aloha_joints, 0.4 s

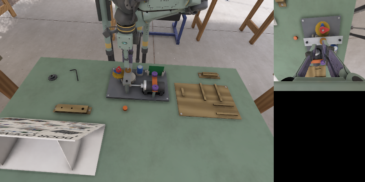R joints -63 114 63 122 55 98 38, 563 -40 1007, -1 0 -100, -97 26 1, 18. Torso joints 607. Base. Camera 1026 -79 1411, -59 12 -80, 14 99 4
[-1.102, 1.986, 1.106, 2.132, 0.965, 1.712, 0.658, 0.15, 0.607, 0.000, 0.000, 0.000]

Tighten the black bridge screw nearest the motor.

[-1.062, 1.994, 1.157, 2.073, 0.997, 1.698, 0.142, 0.15, 0.607, 0.000, 0.000, 0.000]
